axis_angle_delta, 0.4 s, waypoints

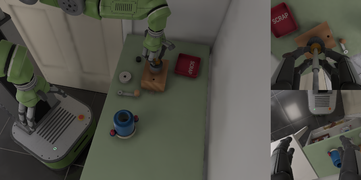R 373 -109 236, 0 0 -100, 0 100 0, 126, tips 18 -74 147, 18 74 147, -18 74 147, -18 -74 147. L 533 346 136, 0 0 -100, -15 -99 0, 23, tips 18 19 146, 18 -20 146, -18 -4 141, -18 5 141. Base. Camera 824 -255 918, -29 45 -84, 85 53 0

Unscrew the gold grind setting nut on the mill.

right position: 0.0 0.0 0.0
left position: 0.4 -1.3 0.1; rotation: 0.00 0.00 1.00 45.6; gripper: 1.0; thumb: 0.0 -3.9 -2.4; index: 0.0 5.2 -3.7; middle: 0.0 3.5 -2.6; ring: 0.0 -3.5 -2.6
base: 0.0 0.0 0.0
